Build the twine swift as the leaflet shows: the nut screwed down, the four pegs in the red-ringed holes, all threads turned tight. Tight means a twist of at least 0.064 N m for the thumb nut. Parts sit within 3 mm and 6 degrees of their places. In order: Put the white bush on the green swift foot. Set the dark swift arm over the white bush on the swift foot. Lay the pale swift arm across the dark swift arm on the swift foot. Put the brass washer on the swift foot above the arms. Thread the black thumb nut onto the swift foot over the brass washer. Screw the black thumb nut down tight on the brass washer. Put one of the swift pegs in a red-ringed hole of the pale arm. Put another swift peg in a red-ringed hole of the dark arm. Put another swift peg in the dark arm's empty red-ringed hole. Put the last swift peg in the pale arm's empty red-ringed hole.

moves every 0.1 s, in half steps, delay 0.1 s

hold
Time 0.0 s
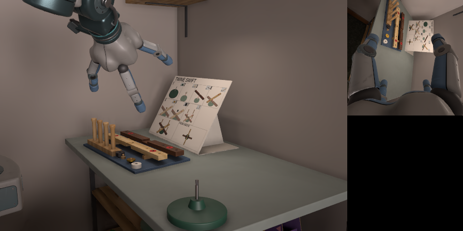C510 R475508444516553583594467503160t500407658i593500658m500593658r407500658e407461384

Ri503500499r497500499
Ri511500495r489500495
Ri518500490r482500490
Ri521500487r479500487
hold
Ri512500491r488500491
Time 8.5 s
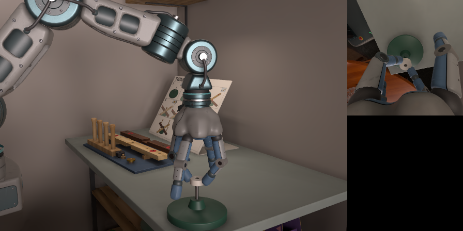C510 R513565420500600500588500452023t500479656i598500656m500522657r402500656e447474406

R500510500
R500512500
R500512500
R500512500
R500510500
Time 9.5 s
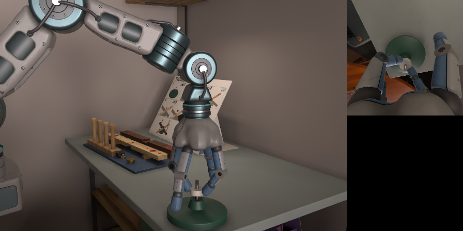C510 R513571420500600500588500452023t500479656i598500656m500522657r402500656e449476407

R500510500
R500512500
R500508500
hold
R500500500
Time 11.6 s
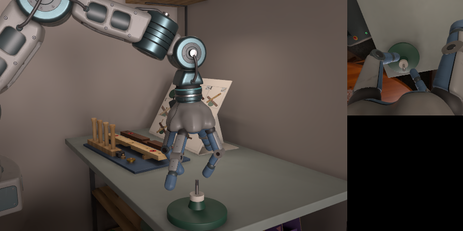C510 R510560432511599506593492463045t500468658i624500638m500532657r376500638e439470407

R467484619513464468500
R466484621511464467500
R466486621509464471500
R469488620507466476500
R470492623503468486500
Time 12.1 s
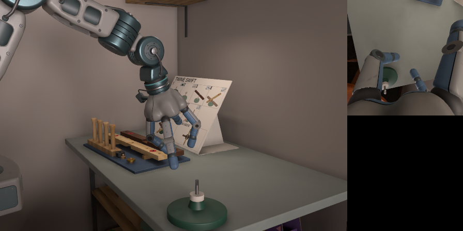C510 R502556465532592522595468493045t500468658i624500638m500532657r376500638e428465413

R471494621501468494500
R471496621499468497500
R471496621499468497500e519516556
R470498623499468497500e518522558
R470500623498470499500
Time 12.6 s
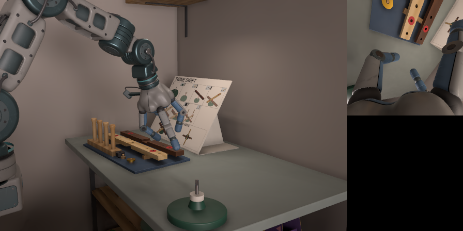C510 R494555498528591530591465521045t500468658i624500638m500532657r376500638e432468428

R472504624487472507500
R473506625474476513500
R472508627468478516500
R471510626468478516500
R472512624470476517500
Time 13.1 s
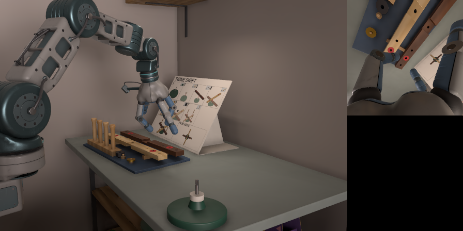C510 R486557531511598514586483548045t500468658i624500638m500532657r376500638e443478461

R474518616471478518500
R481536583481484513500
R488550546492492507500
R496544516e509534525
R499532506500500500500
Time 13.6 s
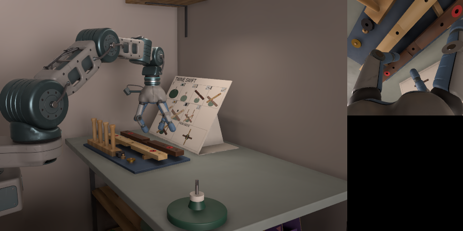C510 R482565549500600500581501559045t500468658i624500638m500532657r376500638e448491485

R499518502
hold
hold
hold
hold
R499522497
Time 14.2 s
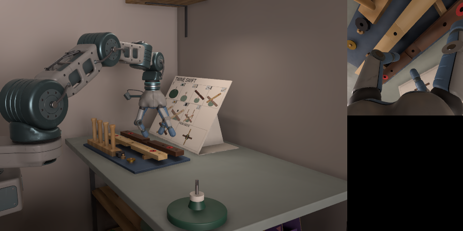C510 R482568550500600500581500559045t500468658i624500638m500532657r376500638e448494486

R500544496
R501548498500502500500
R503536499t500507500m500495501
R501522498t500511500m500489501
Rt500503499m500494500
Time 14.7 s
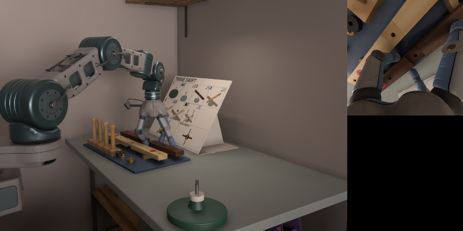C510 R482578549500600500581500559039t500472658i624500638m500530658r376500638e449496487

R500502500t500509496i498500502m500486494r502500502
Rt500522487i493500506m500468480r506500506
Rt500533479m500455465
Rt500533478i493500506m500454463r507500506
R500494500t500533479m500454463r508500506
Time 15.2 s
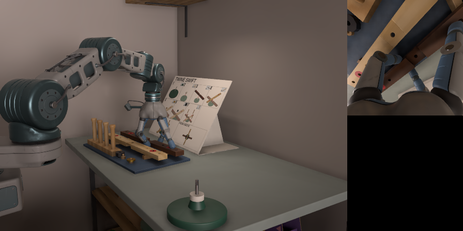C510 R482578549500600500581500559029t500476656i621500640m500524657r378500640e449497487

R500474500r508500506
R501452494i493500506r507500506
R506440469500506500500i492500506
R513436436500512500500
R519446405500518500500
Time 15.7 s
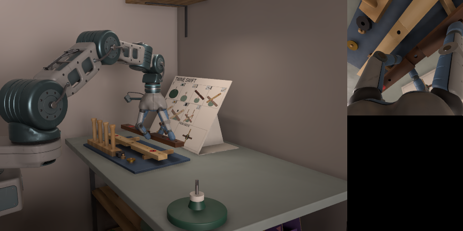C510 R483567542500600500584500555029t500477656i621500641m500524657r379500641e448489480

R522460384500522500500i493500505r508500506e498454401
R525470374500524500500e497460395
R526470372502524501500
R523472373501524503500m500453462r507500505
R523474373499526502500
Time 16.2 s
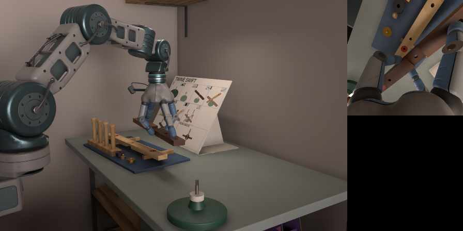C510 R489558510501600501593499536028t500477656i621500641m500524657r379500641e447477453

R526476372499530502500
R526478372499532502500
R526482372499534502500
R526484372497536501500
R524484371498536499500e480490425
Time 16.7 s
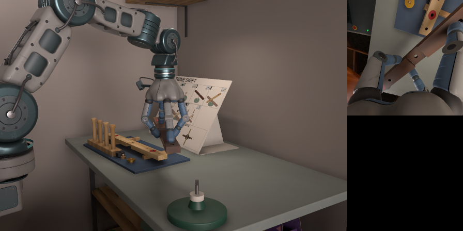C510 R496553475500600500600500506028t500477656i620500641m500524657r379500641e442469430

R524486371500534500500e484494427
R525488370500536500500
R527492371499540502500
R526494372499542502500
R526494372500542500500
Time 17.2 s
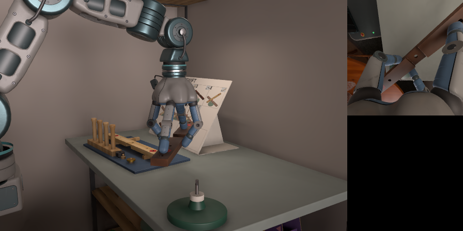C510 R502550444500600500597500475028t500477656i620500641m500524657r379500641e439468415

R526498372500540500500
R524504380498538499500
R519524410498530499500
R510544446500518500500
R504546477
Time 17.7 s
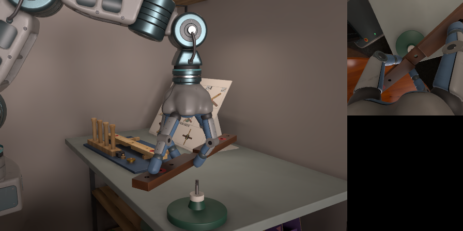C510 R508555414500600500583500444028t500477656i620500641m500524657r379500641e440469403

R501534494498502499500
R499516502
hold
hold
hold
hold
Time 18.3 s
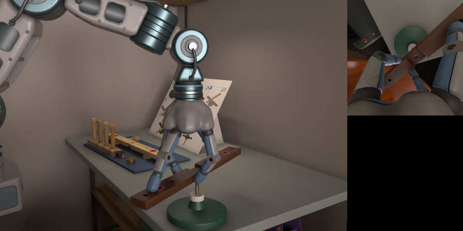C510 R508560413500600499582499443028t500477656i620500641m500524657r379500641e441469403

R500500500
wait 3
R500500500
R500504500501500498500t500532480m500453461
R500508500
R499510502501500498500
R497510501
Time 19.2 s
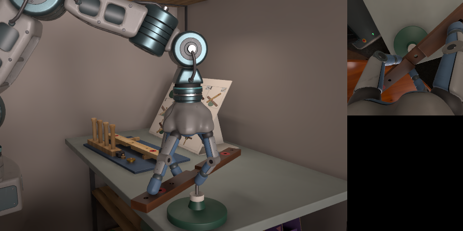C510 R508561413501600500582499443028t500477656i620500641m500524657r379500641e441470403

R498510499e500508496
R500510500
R500510500
R500508500
R500508500
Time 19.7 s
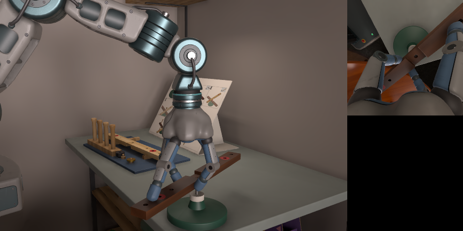C510 R508564413501600500582499443028t500477656i620500641m500524657r379500641e441471402

R500510500
R499510502
R500510500
R500510500
R500510500
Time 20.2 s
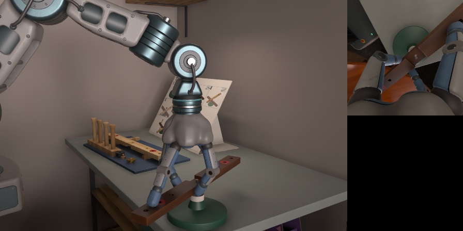C510 R508567413501600500582499443028t500477656i620500641m500524657r379500641e443472402

R500510500
R500510500
R500508500
R500508500
R500508500
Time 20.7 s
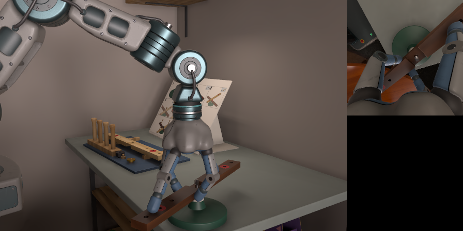C510 R508570413501600500582499443028t500477656i620500641m500524657r379500641e443472402

R500508500
hold
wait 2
R500498500t500517492i497500503m500472484r503500503
R500496500t500499500i501500500m500499500r499500500
Rt500498500i499500500m500502500r501500500
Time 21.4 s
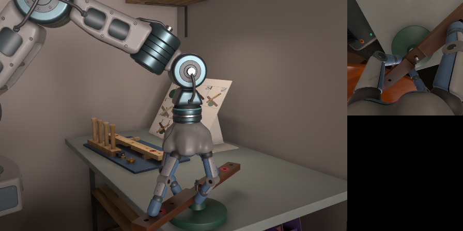C510 R508571413501600500582499443029t500476656i621500641m500524657r379500641e444473403

Rt500496500i499500501m500504500r501500501
Rt500495500i501500499m500505499r500500499
Rt500494501i502500498m500506500r498500498
Rt500496501i503500497m500504500
R499492502r498500498
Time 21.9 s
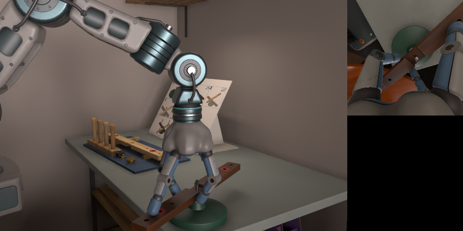C510 R508571413501600500582499443042t500470657i621500641m500531657r379500640e444473402

R497470501r498500499
R493452512502496497500i501500499
R486442538505486491500
R475448569507478483500m500499500
R467464596511468476500
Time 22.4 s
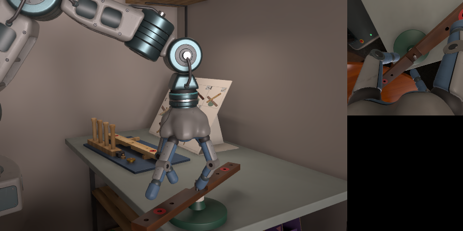C510 R507562416504600502585497447046t500468657i624500638m500533657r376500638e438469403

R460480613513464473500
R459486617512462470500
R459488619509462471500
R459488619507462474500e464492512
R461492618505464480500e479498521
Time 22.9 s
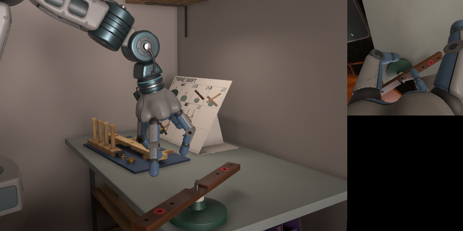C510 R497556446527595516594478475045t500468657i624500638m500532657r376500638e422462406

R461494618501464489500e499504531
R463496619499464497500
R463498619500464500500
R463500619501466498500
R463502619499466497500
